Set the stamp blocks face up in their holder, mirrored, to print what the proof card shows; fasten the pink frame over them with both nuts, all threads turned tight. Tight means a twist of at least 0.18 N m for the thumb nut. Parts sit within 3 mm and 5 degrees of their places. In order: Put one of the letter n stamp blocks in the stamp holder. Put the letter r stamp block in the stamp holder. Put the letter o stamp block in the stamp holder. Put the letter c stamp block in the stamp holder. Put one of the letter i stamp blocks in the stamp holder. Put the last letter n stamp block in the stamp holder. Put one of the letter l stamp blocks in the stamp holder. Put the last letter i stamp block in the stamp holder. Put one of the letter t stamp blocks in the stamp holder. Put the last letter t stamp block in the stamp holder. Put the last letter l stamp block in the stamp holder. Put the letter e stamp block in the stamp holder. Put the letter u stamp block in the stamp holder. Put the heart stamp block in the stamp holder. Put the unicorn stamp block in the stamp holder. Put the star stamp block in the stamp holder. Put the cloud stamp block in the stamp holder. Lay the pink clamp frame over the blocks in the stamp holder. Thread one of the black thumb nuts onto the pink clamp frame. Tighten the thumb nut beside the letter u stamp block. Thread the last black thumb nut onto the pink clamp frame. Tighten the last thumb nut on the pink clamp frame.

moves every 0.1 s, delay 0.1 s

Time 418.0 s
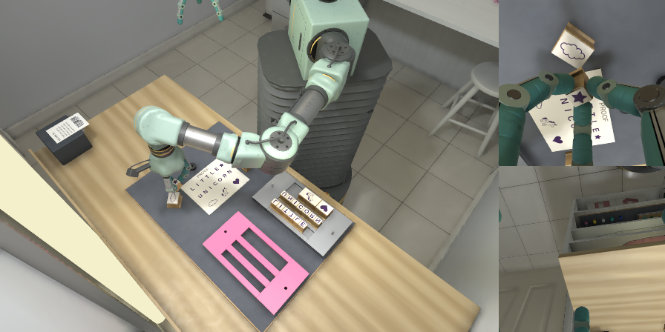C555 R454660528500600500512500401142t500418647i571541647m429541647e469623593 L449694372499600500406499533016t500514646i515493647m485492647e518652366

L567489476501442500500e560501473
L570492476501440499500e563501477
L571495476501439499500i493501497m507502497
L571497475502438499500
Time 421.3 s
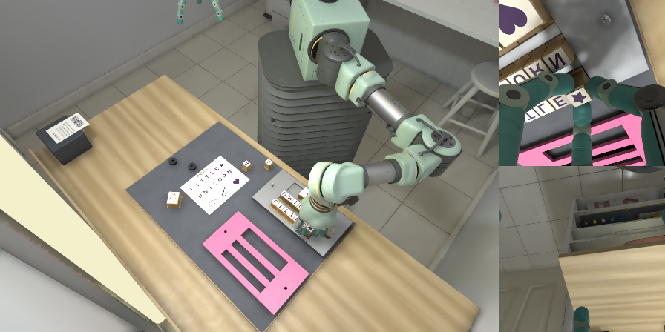C555 R454660528500600500512500401142t500418647i571541647m429541647e469624593 L537704341498600500572501431016t500514646i515492646m485492646e604653366

L501503501
L501502501m507501497
hold
Li493501497
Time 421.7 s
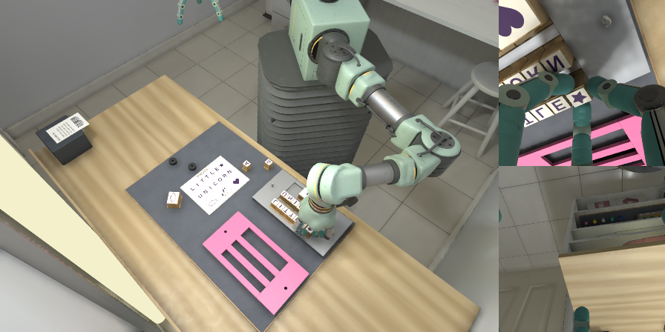C555 R454660528500600500512500401142t500418647i571541647m429541647e469624593 L537705341499600500572501431016t500514646i515492646m485492646e604653366

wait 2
Li494501498m506501498
L500498501t500499500i498500499m502500499
L500498500500499501500t500501500i501500500m499500500
Lt500502500i502499500m498499500
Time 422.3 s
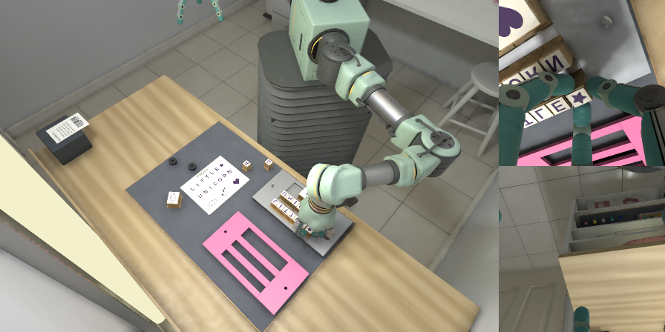C555 R454660528500600500512500401142t500418647i571541647m429541647e469624593 L537705341499600500572501431017t500514646i515492646m484491646e604653366

Lt500504500i503498500m498498500
L499496501500500500500t500505500i503498500m497498500
L494489503500502500500i503498500
L485481506500504500500t500504500i504498500m498499500
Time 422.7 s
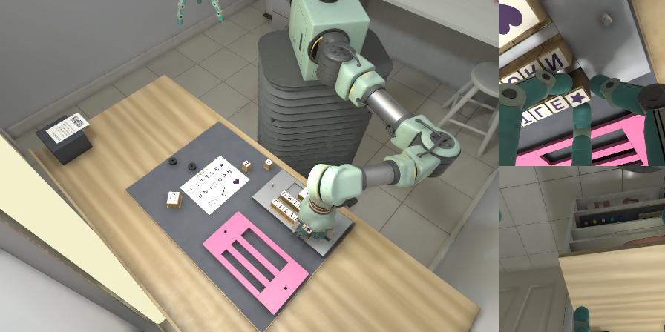C555 R454660528500600500512500401142t500418647i571541647m429541647e469624593 L537705341498600500573502431024t500518646i518490646m482490646e603653366

L470478511499508500500t500511500i509494500m492495500e472495487
L455479515499512500500t500511500i508495500e459496483
L442483519499515499500e447498480
L434487521500517499500
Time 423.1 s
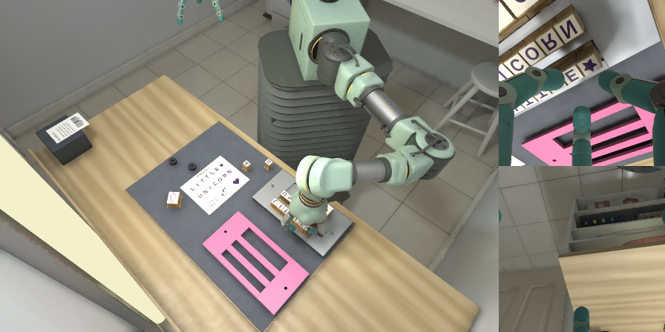C555 R454660528500600500512500401142t500418647i571541647m429541647e469624593 L527699344498600500566501425042t500529646i526486646m475486647e593651361

L429491523500518499500
L425494525500520500500
L422496526500520500500
L420497527500521500500
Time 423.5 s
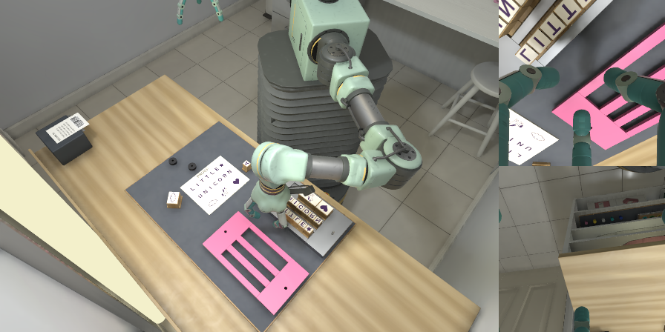C555 R454660528500600500512500401142t500418647i571541647m429541647e469624593 L503696350499600500549500413046t500531646i527485646m473485647e569651355

L420498526500521500500
Re499501499 L422499526499521500500e418501508
L425499524499519501500
L429500523499518501500
